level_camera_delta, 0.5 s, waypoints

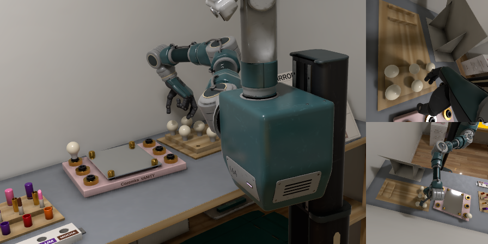R -51 539 1685, -25 97 3, 96 25 -14, 60, tips 15 9 125, 24 84 125, 6 84 125, -9 40 66, -21 39 60. Base. Camera 677, -2 32 95, 100 7 0

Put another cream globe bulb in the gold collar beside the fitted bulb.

R519527507500508499500t500500500i500500500m500501500l501500499 B500500500
